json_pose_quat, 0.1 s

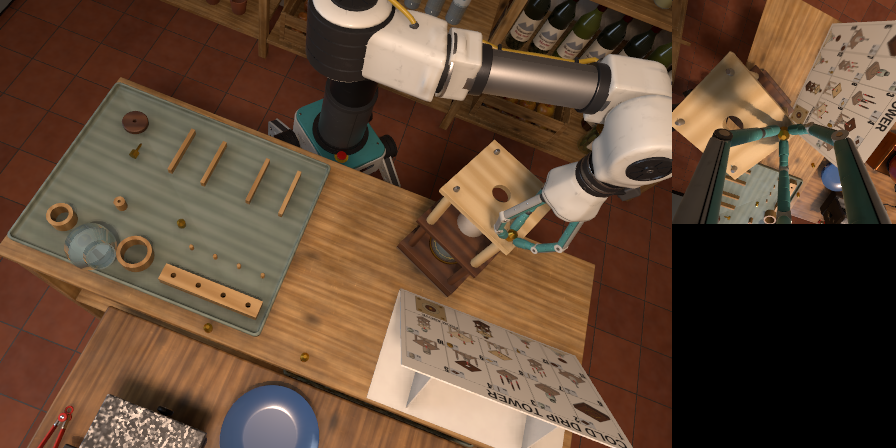R 655 -180 327, -3 -4 -100, 55 -84 1, 14, tips 0 -14 199, 11 6 199, -12 6 200. Base. Camera 709 -683 1037, -27 31 -91, 50 85 15
{"arm": {"position": [0.655, -0.180, 0.327], "rotation": [0.013, 0.958, 0.287, -0.019], "gripper": 0.014, "thumb": [0.000, -0.014, 0.199], "index": [0.011, 0.006, 0.199], "middle": [-0.012, 0.006, 0.200]}, "base": [0.000, 0.000, 0.000]}

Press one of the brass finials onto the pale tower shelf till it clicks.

{"arm": {"position": [0.655, -0.179, 0.321], "rotation": [0.014, 0.958, 0.287, -0.019], "gripper": 0.000, "thumb": [0.000, -0.010, 0.198], "index": [0.006, 0.003, 0.197], "middle": [-0.007, 0.004, 0.198]}}
